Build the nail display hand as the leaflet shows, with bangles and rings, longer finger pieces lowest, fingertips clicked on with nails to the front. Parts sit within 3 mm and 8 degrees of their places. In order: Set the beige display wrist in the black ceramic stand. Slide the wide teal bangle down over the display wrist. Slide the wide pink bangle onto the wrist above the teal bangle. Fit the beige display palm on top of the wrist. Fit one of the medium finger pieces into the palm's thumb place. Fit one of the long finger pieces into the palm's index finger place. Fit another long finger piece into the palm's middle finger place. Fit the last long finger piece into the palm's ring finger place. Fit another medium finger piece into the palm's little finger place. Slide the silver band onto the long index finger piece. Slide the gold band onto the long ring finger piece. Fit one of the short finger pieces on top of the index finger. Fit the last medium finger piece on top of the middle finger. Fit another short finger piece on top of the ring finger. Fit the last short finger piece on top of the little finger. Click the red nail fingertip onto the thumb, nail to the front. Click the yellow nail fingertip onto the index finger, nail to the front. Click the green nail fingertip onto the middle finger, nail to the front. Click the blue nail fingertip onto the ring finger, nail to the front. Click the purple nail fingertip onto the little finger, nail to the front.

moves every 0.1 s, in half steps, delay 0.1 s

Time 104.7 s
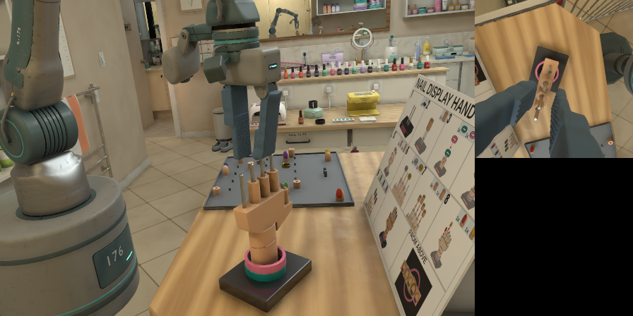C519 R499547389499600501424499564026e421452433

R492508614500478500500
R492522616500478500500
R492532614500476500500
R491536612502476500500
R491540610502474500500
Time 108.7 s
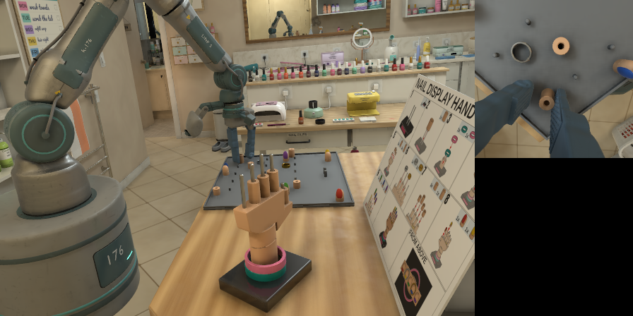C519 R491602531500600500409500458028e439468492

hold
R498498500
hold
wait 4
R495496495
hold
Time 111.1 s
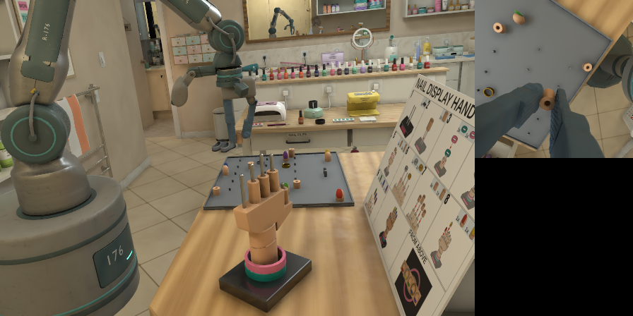C519 R493571486500600501400500491016e420450463

R501458391498528500500
R503460391498528500500
R503460391496528503500
R505460390496528503500
R505462390498528500500
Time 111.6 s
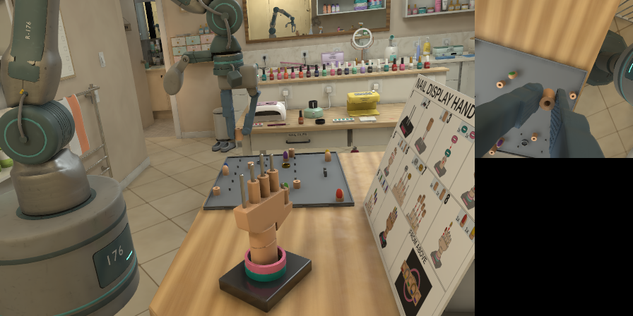C519 R494561459499600501401499515016e413448454

R503464389498528500500
R503464389498528500500
R503466389498526500500
R505468388498526500500
R503470389498524500500
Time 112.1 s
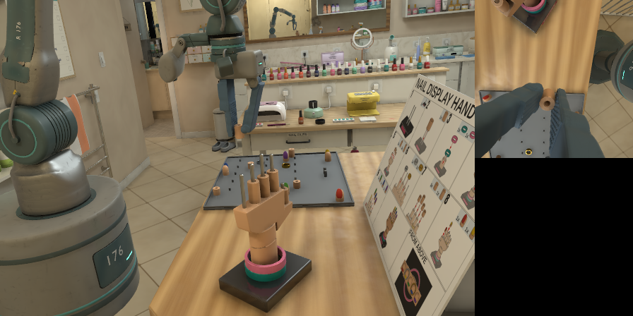C519 R495552431499600502408498539016e412447448

R505470388498524500500
R504474386496522501500
R504476386496522501500
R502482387498520500500
R503488391498518500500
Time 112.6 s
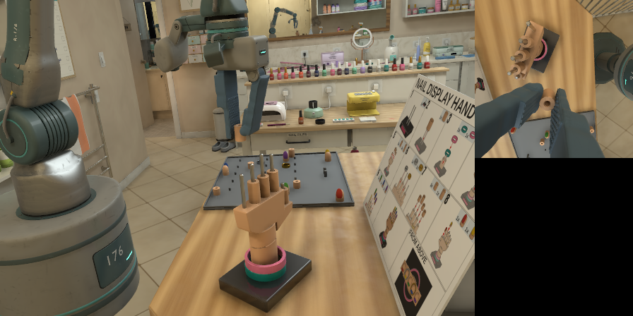C519 R496545403499600502418498557016e416449439

R502504411498514500500
R501516437498510500500
R500514468498506500500
hold
hold
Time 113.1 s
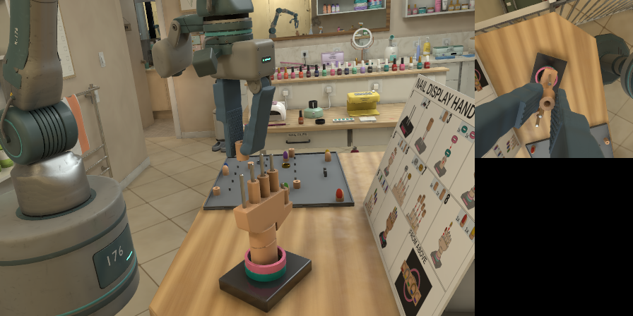C519 R497547383499600502425498566016e422453430

hold
hold
R500498502
R501498504
R501498506
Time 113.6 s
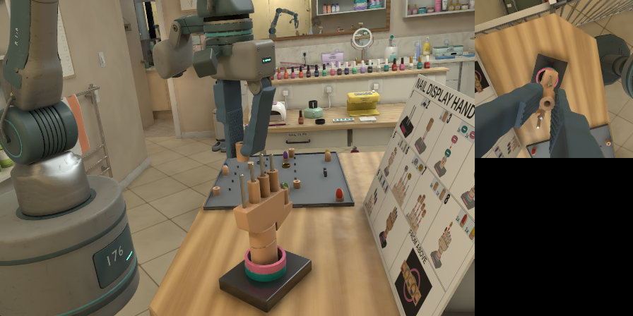C519 R497547383499600501425498566016e422453430

hold
hold
hold
R491506495
R487514492
R489522491
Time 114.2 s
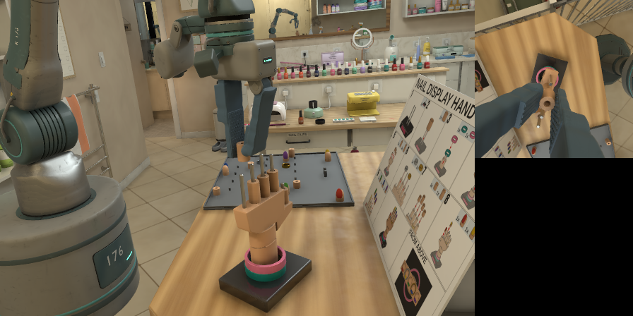C519 R497547383499600501425498566016e422453430

R494522497
R498518502
R499512504
hold
R498500502
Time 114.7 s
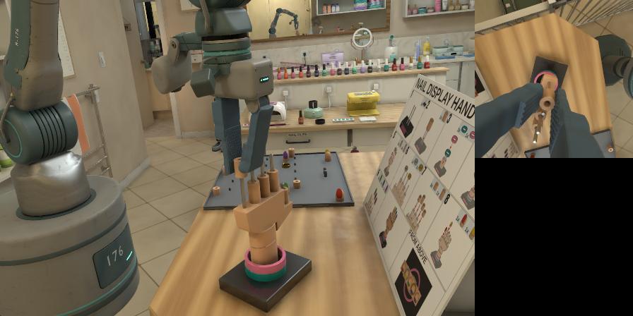C519 R496552381499600501425498566016e423454429

hold
hold
R498522502
R498546502
R498558502
R498548502
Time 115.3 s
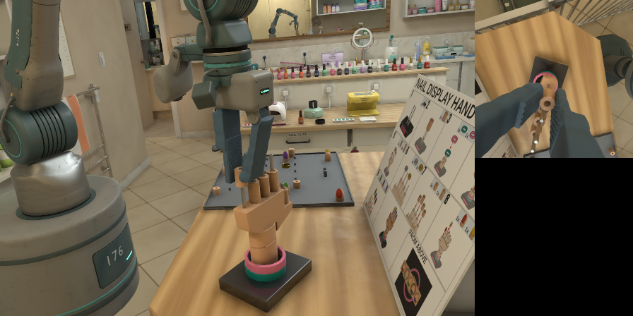C519 R496557382499600501425498566016e424454428

R496530503
R496512503500500498510
R496500503500500498508
hold
hold
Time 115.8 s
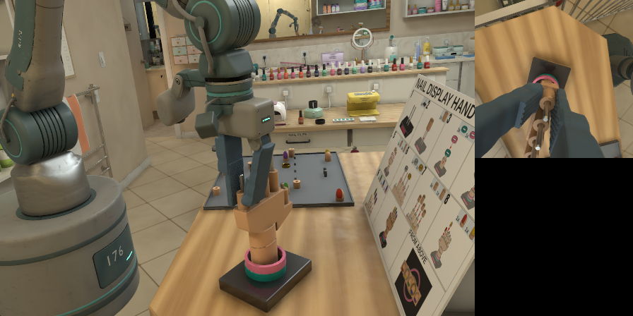C519 R496565382499600502425498566016e426456427

R500498502
hold
hold
hold
hold
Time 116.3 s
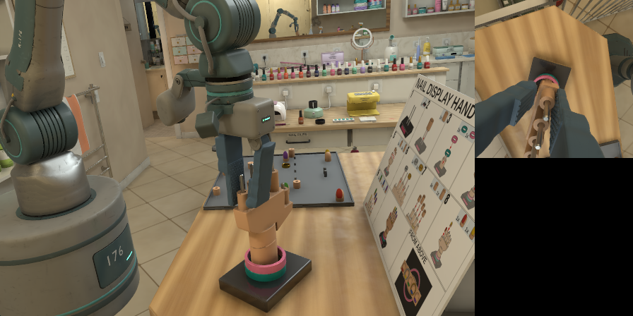C519 R496565382499600501425498566024e426456427

R496494503
R494486503
R495460505
R499430504
R500406514500498500500
R500402530500496502506
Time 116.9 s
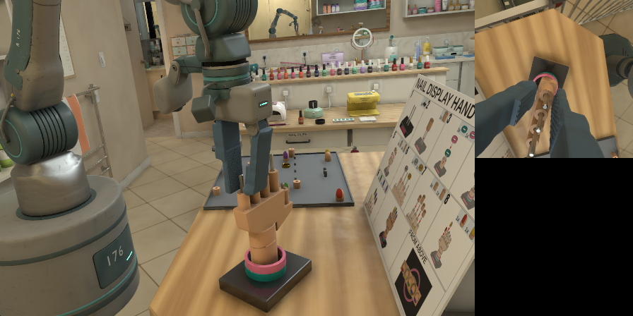C519 R495558382499600501425499566024e423454429

R503426566501494504500
R506462598501492504500
R506494618501492504500
R507510620501490504500
R506520618503490504500
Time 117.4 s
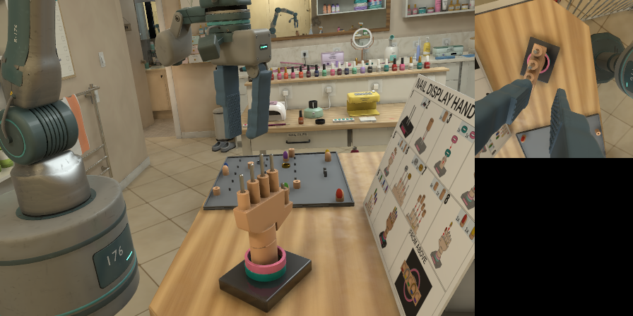C519 R496543399497600501421497562030e417450438

R506528616503488504500
R504530617503488504500
R504534617503488504500
R506536614505488503500
R506538612505488503500
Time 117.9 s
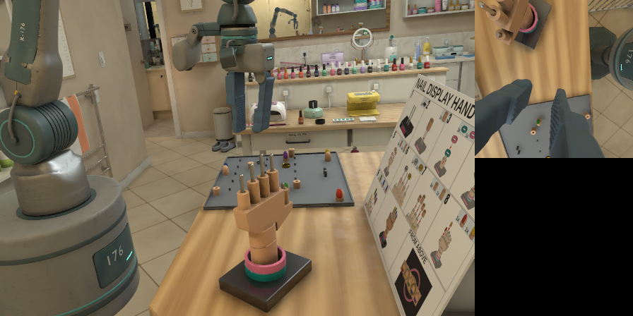C519 R498550429493600501416494554030e417449446

R506540612505486503500
R506542612505486503500
R506544612505486503500
R505544610505488503500
R503546611505488503500
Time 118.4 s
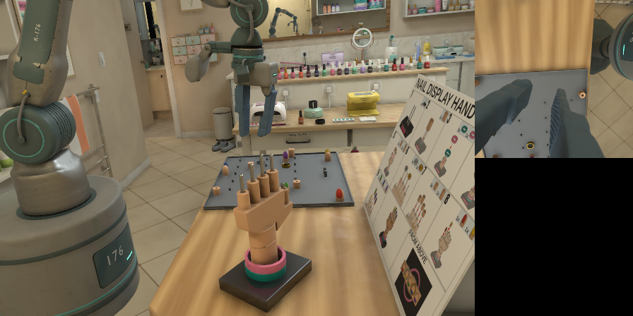C519 R500561457490599502410490543030e424451454

R505546610505488503500
R505546610505486503500
R505546608505488503500
R505548606505488503500
R505548606505488503500
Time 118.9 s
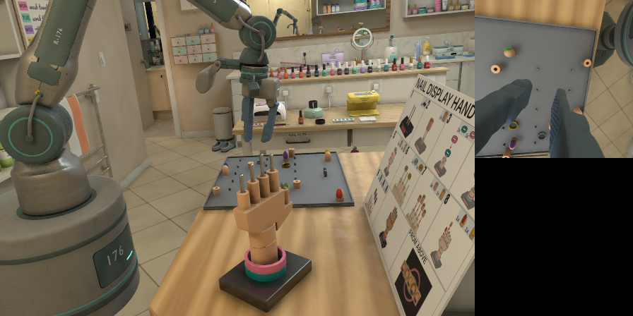C519 R502572485486599502407486533030e434457465

R505550606505490503500
R505550608505490503500
R505550606504490501500
R506548604504492501500
R505544590504494501500
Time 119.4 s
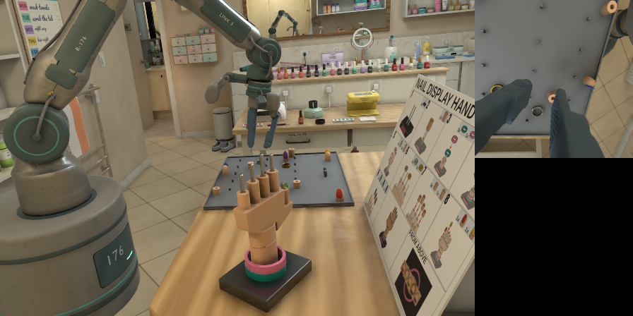C519 R504585512482598502404482523030e445467479

R504536572504496501500
R502520540504498499500
R500506514
hold
hold
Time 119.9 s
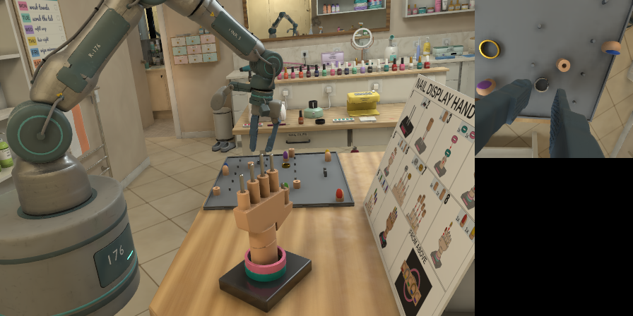C519 R505593528481598503404481519030e449474488

hold
hold
R495498497
hold
R497496496
hold
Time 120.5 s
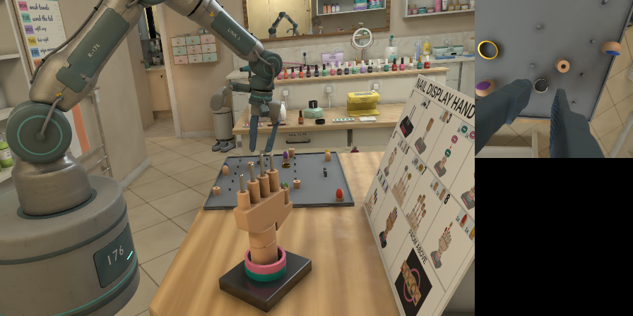C519 R505593527481598504404481519030e449474488

hold
hold
R498516498500500500496
R498536500
R498546500
R498540498
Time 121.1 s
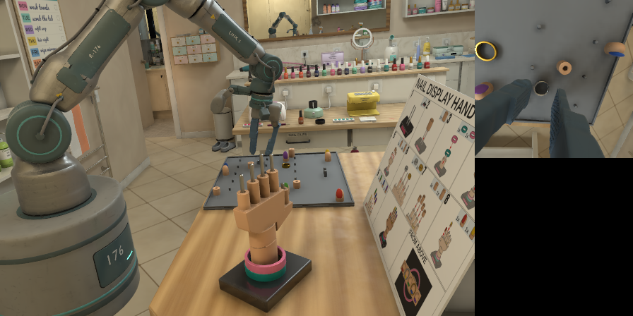C519 R505596527481598504404481519028e451475489

R496528499
R496518499
hold
hold
R498504498500500500496
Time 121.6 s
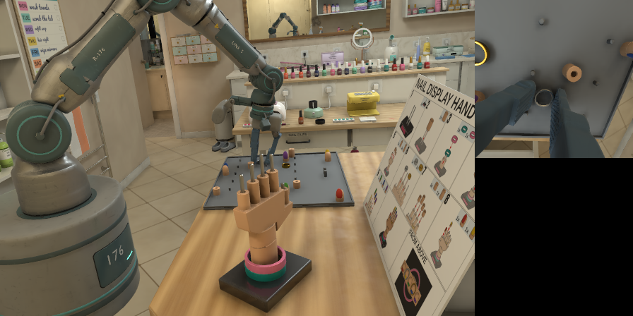C519 R505603527482598504404481520025e453478490

hold
hold
hold
hold
hold
hold
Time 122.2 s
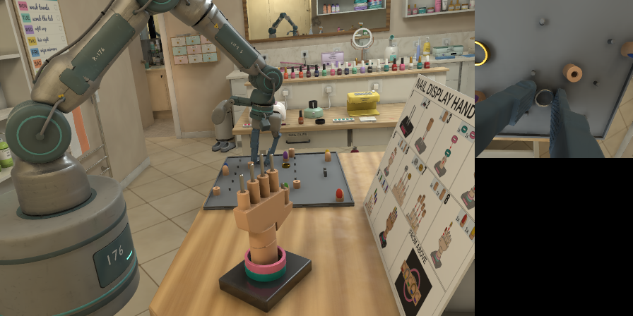C519 R505603527482598504404482520025e453478490

R494502499500498502497
hold
R494502499500500502500
hold
hold
R495474491
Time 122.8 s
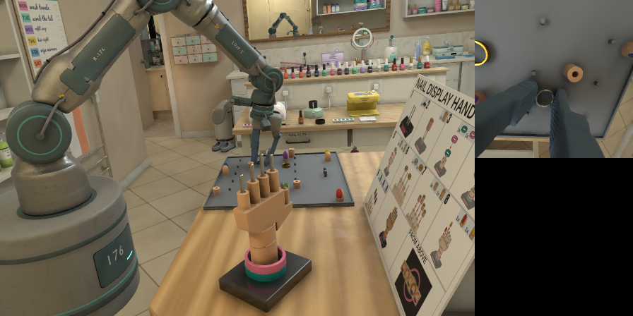C519 R505603527482598504404481519023e453478490

R495444478500502502500
R499426448500506500500
R500430415500508500500
R502436399500510500500
R501438395500510500500
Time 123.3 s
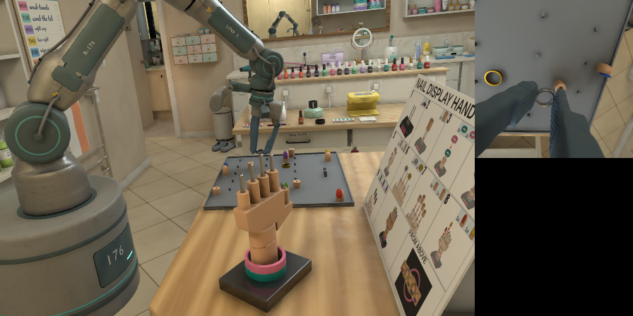C519 R505590515482598505405481523023e448471482

R499442395498510500500
R499444395498512500500
R501444393498514500500
R501446393498514500500
R501446393498514500500
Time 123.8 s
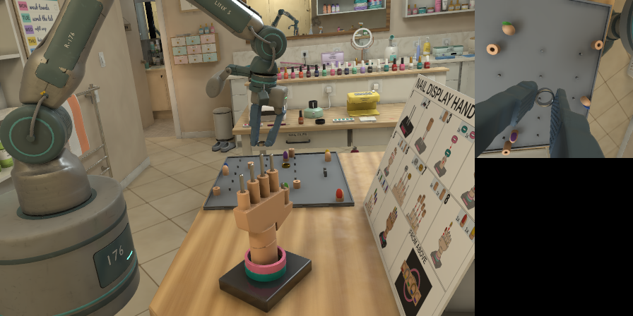C519 R506576488483598507408481533023e441461467

R501448393500514500500
R501448391498514500500
R501450389498514500500
R501452391498514500500
R501452391498514500500
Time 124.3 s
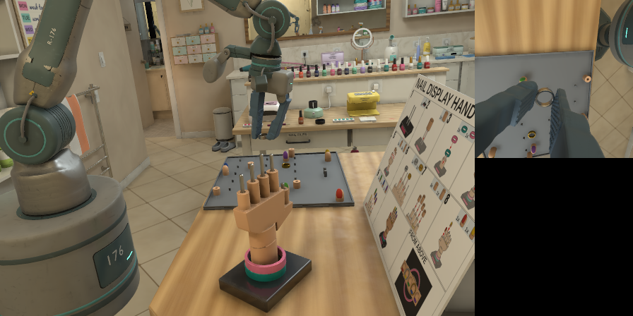C519 R507563461484598509413481545023e434456455

R503452391498514500500
R503454389498514500500
R503456389498514500500
R501458389498514500500
R501460389498512500500
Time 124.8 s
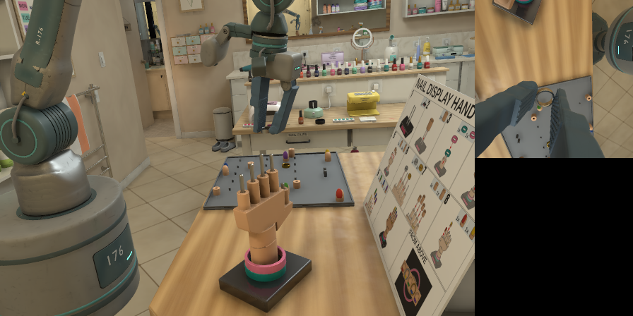C519 R508552433485598511419481555023e431454445

R500464387500512500500
R500468387500512500500
R501476389498510500500
R501494409498508500500
R501510435
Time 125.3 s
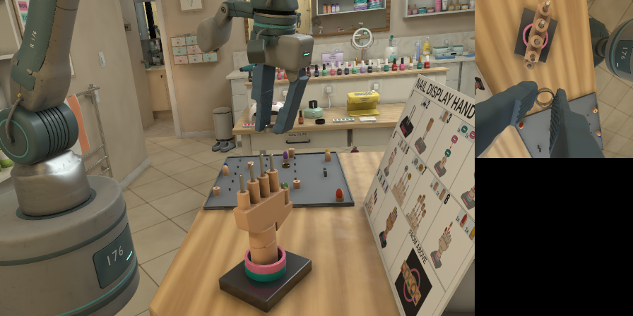C519 R508544405486598513425481563023e433457434

R500512468498502500500
R499504490
hold
R498498502498500500500
R498500500
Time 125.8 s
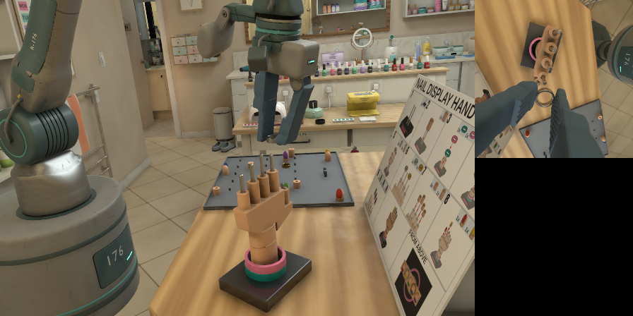C519 R508546398486598513426481564023e435459430

R494512497
R489526491
R487538492
R491542493
R496534499
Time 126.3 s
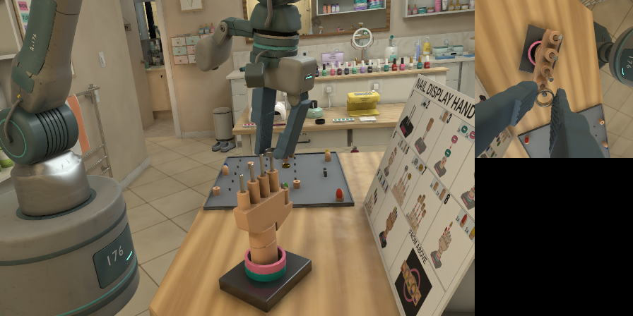C519 R507552396486598513426481565023e435460429

R498524500
R498510502
hold
R498498502
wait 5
R499496504
hold
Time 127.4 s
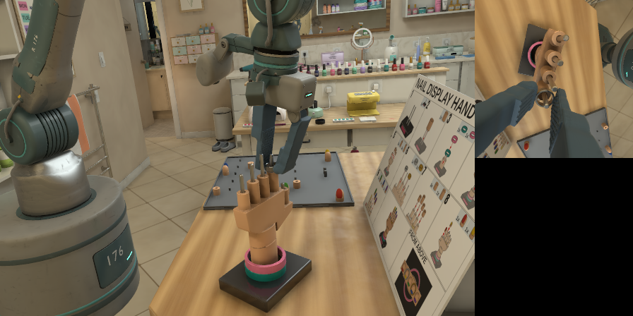C519 R507557396486598513426481565023e436461428

hold
hold
R498500500
hold
R496502501
R496504501
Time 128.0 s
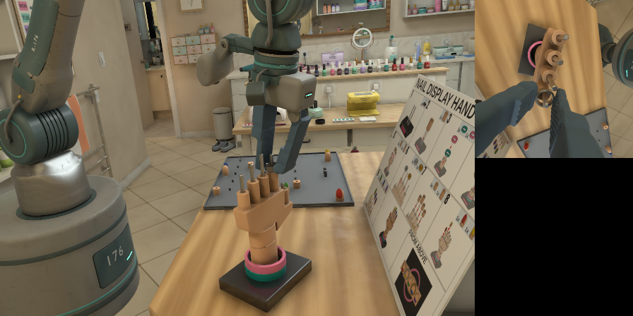C519 R507557396486598513426481565023e437461428

R498506500
R498508500
hold
hold
hold
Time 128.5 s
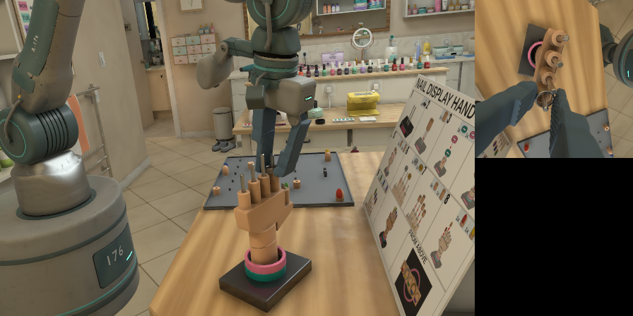C519 R507558396486598512426481565023e437461428

R498498502
R498498502
R498506502497500496500
R498516502495500495500
R498522502493500491500
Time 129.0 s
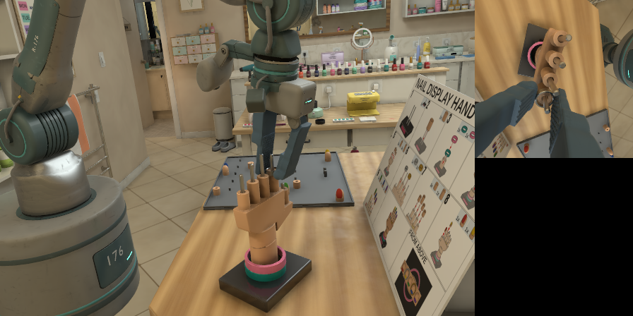C519 R507560396486598512426482565023e437461428

R498524502493500491500
R496522503493500493500
R498516502495500495500
hold
R498502500498500498506
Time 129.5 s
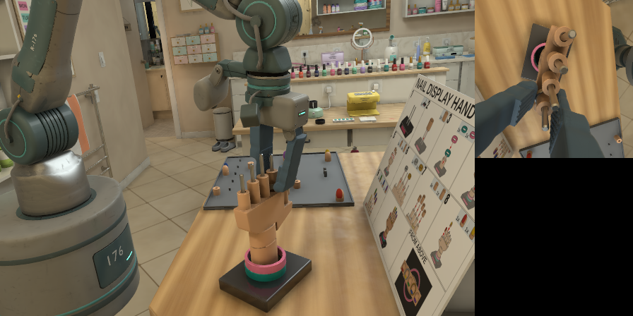C519 R507566396492599507425490565023e435460429

hold
hold
hold
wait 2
R496494503497500494500
R497486505493500493500
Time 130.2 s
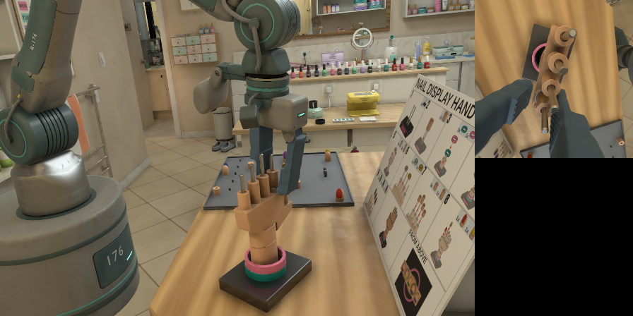C519 R507566396493600506425491565029e435459429

R495458505495500493500
R499428504497502496500
R500404514500504500500
R505402534500504502500
R510430569502506502500
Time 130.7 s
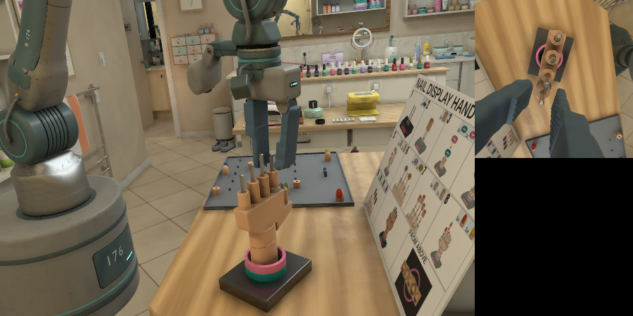C519 R506554397497600503426496567029e428455433

R514468599502508502500
R516504615504510501500
R516526617504510501500
R516540613504510501500
R514546611505510503500
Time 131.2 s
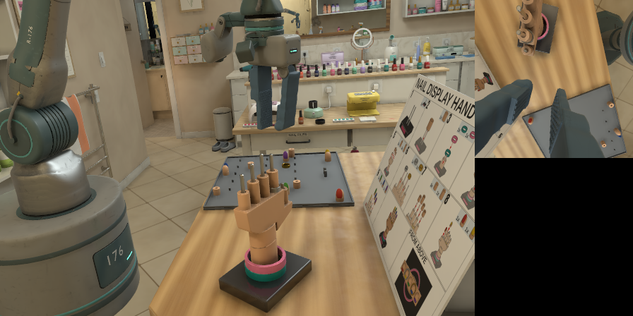C519 R510547420496600505431494572029e426453442

R513550609506512503500
R515552607506512501500
R515554605506512501500
R513556605506512501500
R515556605506512501500
